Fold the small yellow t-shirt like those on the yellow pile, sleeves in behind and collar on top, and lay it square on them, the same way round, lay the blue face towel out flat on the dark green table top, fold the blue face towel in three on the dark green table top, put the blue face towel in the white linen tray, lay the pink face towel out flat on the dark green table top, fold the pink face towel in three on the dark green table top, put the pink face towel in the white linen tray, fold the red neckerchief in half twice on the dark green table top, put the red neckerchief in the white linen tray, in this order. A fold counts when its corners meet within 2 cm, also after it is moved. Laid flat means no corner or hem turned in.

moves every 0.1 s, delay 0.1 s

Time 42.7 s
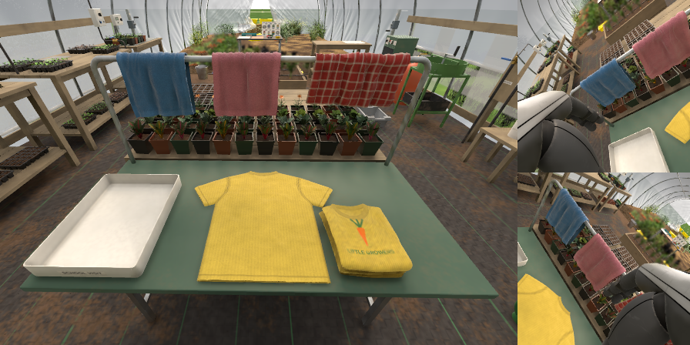C538 R532487343500600500468500595096t515488623i521606624m504606625e584488291 L447489334500600500532500405096t515512623i521394624m504394625e438490260 E481538

hold
R500502500 L500502500
R500508501e499511507 L500508501e497507501
R499515502e497521512 L499515502e497514502
R499521503499500500500e497527513 L499521503e494520503
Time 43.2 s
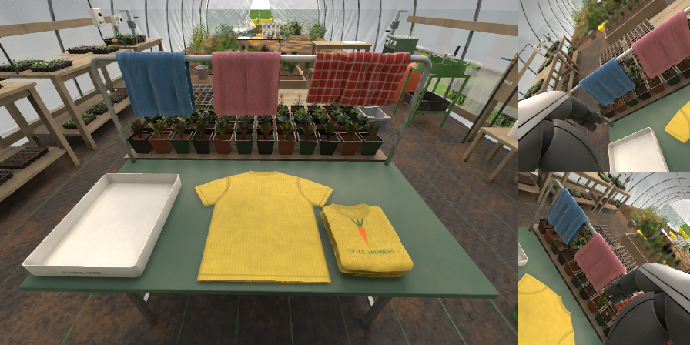C538 R532487343500600500468500595096t515488623i521606624m504606625e585488292 L447490333500600500532500405096t515512623i521394624m504394625e437489260 E481538

R500525502e500529513 L499525502e487522504
R500529501e503532514 L500529500e481525504
R500528500e502530513 L500528500499500500500e483524504
R499522500e500525510 L500522500e491520504
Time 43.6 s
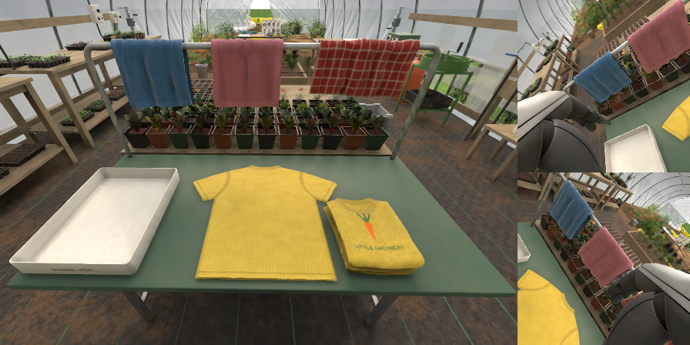C538 R533489340500600500468500595096t515488623i521606624m504606625e586491294 L448492331500600500532500405096t515512623i521394624m504394625e433489258 E481538

R500518500e498521507 L500518500e494518503
R500518500e498521507 L500518499e493519503
R500518500e498522507 L499519500e493519503
R500519500e498522508 L500519501e494519503
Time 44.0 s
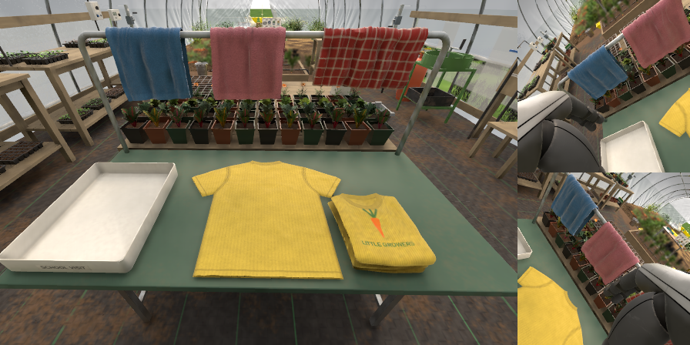C538 R534489337500600500468500595096t515488623i521606624m504606625e587493295 L449492328500600499532499405096t515512623i521394624m504394625e430489256 E481538

R500519500e498522508 L500519500e494519503
R500521500e499524509 L501521499e491520504
R500519500e498522508 L500519499e492519504
R500518499e499520506 L500517499e494518503
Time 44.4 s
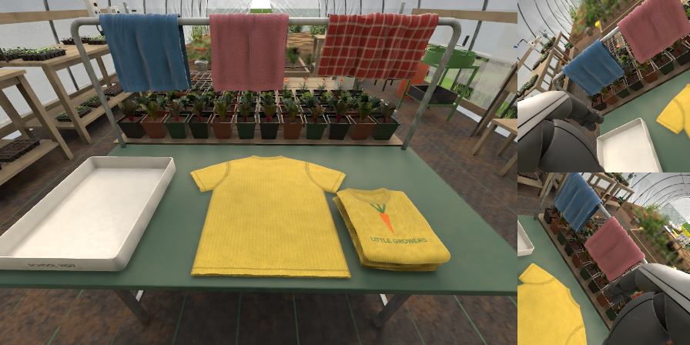C538 R536489334500600500468500595096t515488623i521606624m504606625e588494295 L450492324500600499532499405096t515512623i521394624m504394625e428489254 E481538

R501517498e500518504 L501516499e495518503
R501514498e500516502 L501514498501500500500e496517503
R501508498e498510500 L501508498e499512501
R500502497 L500502498
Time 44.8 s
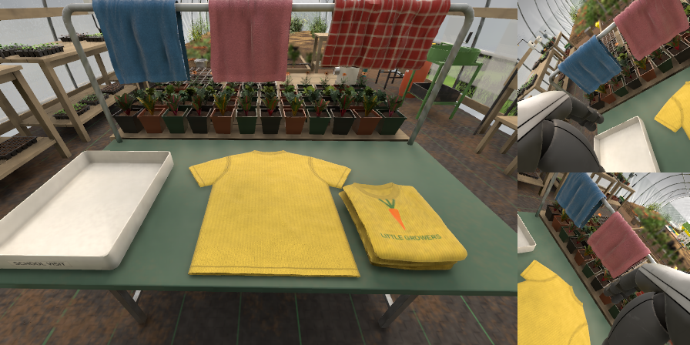C538 R537487329500600500468500595096t515488623i521606624m504606625e589494293 L452489319500600500532500405096t515512623i521394624m504394625e427488252 E481538

hold
hold
R500502501500500500500
R500501502
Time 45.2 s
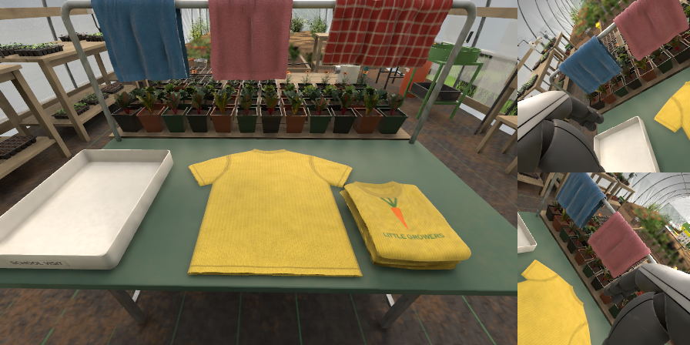C538 R537486328500600500468500595096t515488623i521606624m504606625e589493292 L452488318500600500532500405096t515512623i521394624m504394625e428488251 E481538

B502500497
B510499486
R500501501 B522498470
B534497454
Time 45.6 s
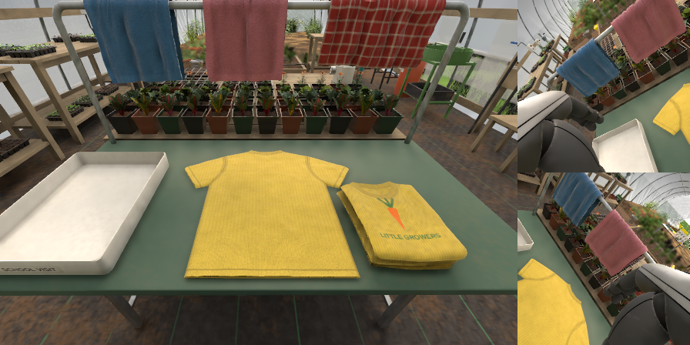C537 R537486328500600500468500595096t515488623i521606624m504606625e588494293 L452488318500600501532501405096t515512623i521394624m504394625e427488250 E481538

B542495443
B546494437
B546494436
B542495441
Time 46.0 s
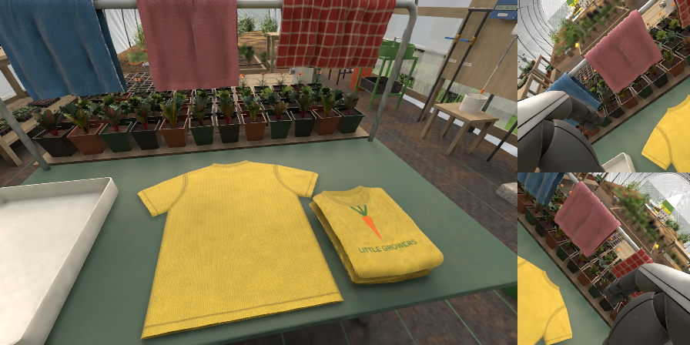C538 R537486328500600500468500595096t515488623i521606624m504606625e587494291 L452488319500600500532500405096t515512623i521394624m504394625e427488246 E481538

B534496452
B524498466
B511499483
hold
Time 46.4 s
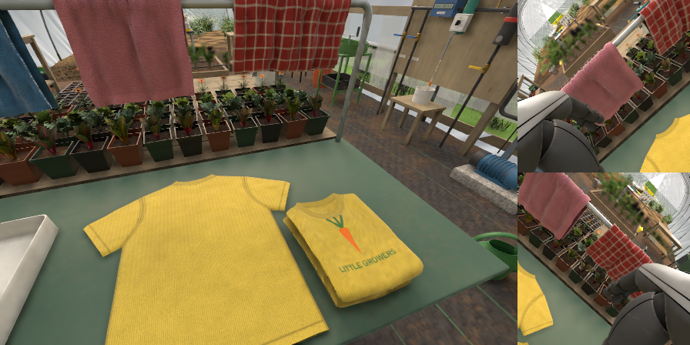C538 R538486328500600500468500595096t515488623i521606624m504606625e588493291 L452488319500600500532500405096t515512623i521394624m504394625e427488249 E481538

hold
hold
hold
hold
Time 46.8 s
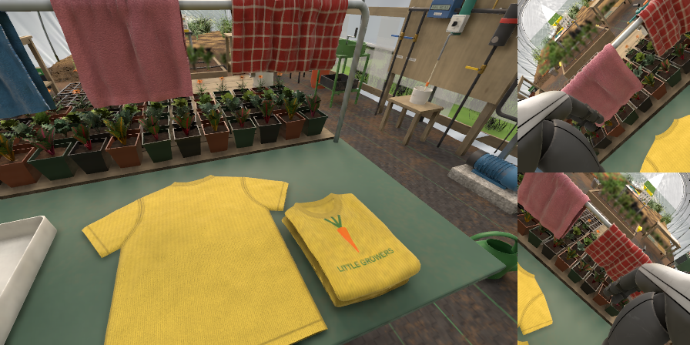C538 R537486328500600500468500595096t515488623i521606624m504606625e589493292 L452488319500600500532500405096t515512623i521394624m504394625e428488251 E481538

hold
hold
E512500
E535501
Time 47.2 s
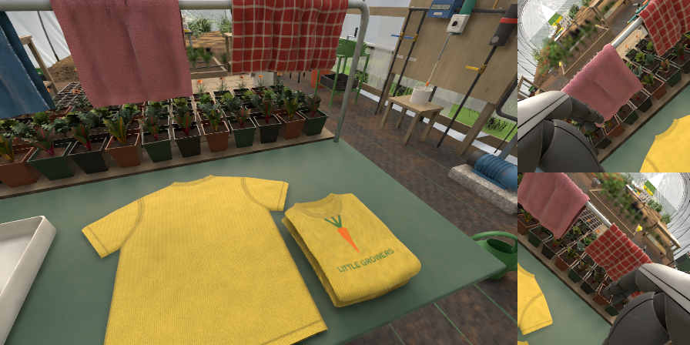C538 R538486328500600500468500595096t515488623i521606624m504606625e589494292 L452488319500600500531500405096t515512623i521394624m504394625e428488251 E482538

E560501
E570501
E558501
hold
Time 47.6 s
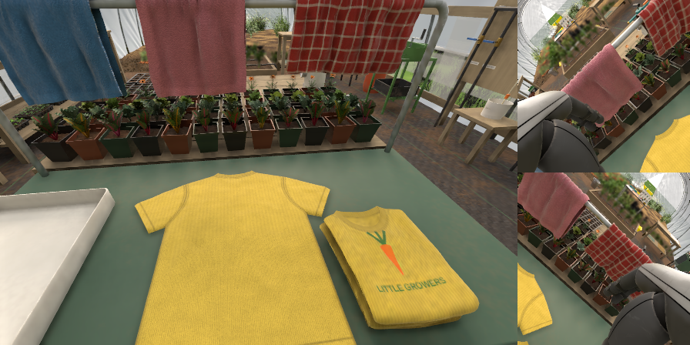C538 R561486317500600500492500600096t515488623i521606624m504606625e602493270 L476488328500600500508500400096t515512623i521394624m504394625e436488269 E495538

hold
hold
hold
hold
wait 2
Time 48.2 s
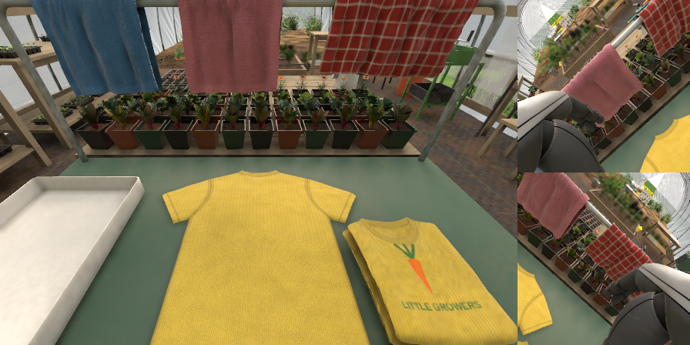C538 R568486312500600500500500600096t515488623i521606624m504606625e605493261 L484488330500600500500500400096t515512623i521394624m504394625e439488274 E500538

E500507
E500526
E500544
E500549
E500535
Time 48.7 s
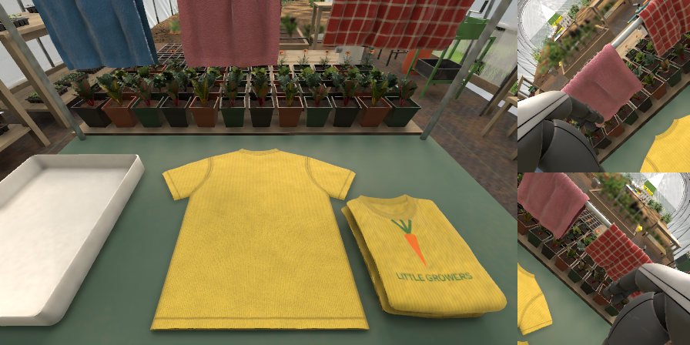C545 R568483313500600500500500600096t515488623i521606624m504606625e605491262 L484485331500600500500500400096t515512623i521394624m504394625e439485275 E500545

hold
hold
hold
hold
hold
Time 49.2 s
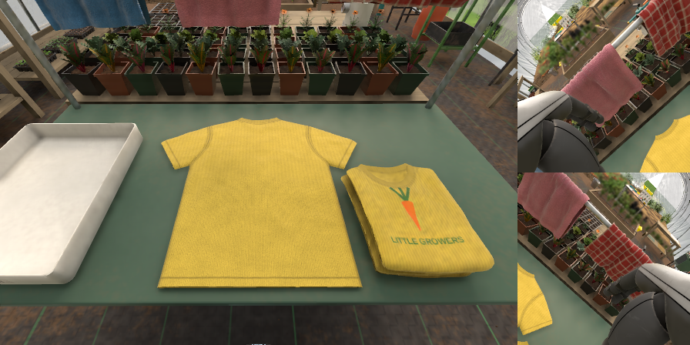C550 R568481314500600500500500600096t515488623i521606624m504606625e605489264 L484483332500600500500500400096t515512623i521394624m504394625e439483276 E500550

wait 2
L501501500500500499500
L505502501500501497500
L509503503500503495500
L514504504500504492500
L518505504500505489500e494505504
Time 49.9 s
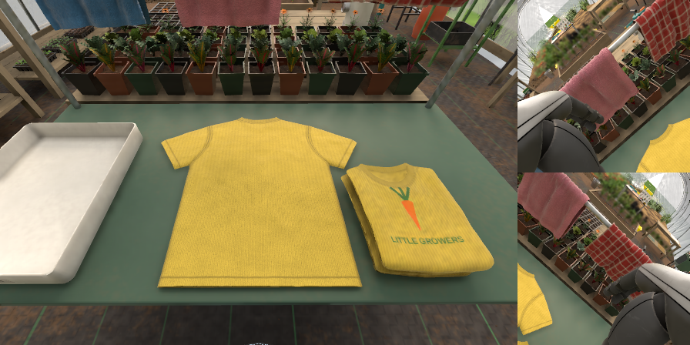C550 R568481314500600500500500600096t515488623i521606624m504606625e605489264 L487484333505600500497500400096t515512623i521394624m504394625e439484277 E500550

L523506503499506486500e492506505
L527506501498506483500e491508507
L531504499497507479500e489510508
L533502496495508476500e487512508
